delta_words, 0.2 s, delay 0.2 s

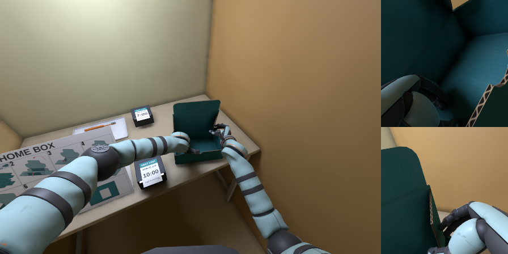R 115 489 504, -62 43 66, 72 -3 70, 29, tips 12 18 105, 18 61 105, 4 59 105. L -20 626 485, 0 100 2, -13 2 -99, 24, tips 11 -22 103, 18 -59 105, 3 -58 104. Base. Head -2 40. Camera 1440, 0 69 73, 100 0 0

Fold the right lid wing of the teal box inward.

R left 31 up 13 away 27 tipnear 2 cw 3 tipleft 1 close 1t500500500i500496499m500501500 L left 2 down 16 tipaway 0 open 1t502501501i500501500m500499500 B500500500
